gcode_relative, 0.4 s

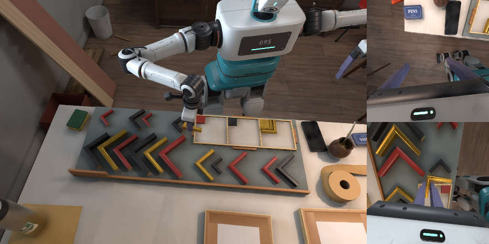R 361 -338 100, -1 -1 -100, -92 39 0, 14. L 291 365 212, 0 0 -100, 0 -100 0, 128. Base. Camera 871 -448 975, -52 8 -85, 17 99 -1

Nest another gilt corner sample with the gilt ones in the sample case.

T1 G91 G1 X38.8 Y106.6 Z0.2 A0.0 B0.0 C29.4 S10.2
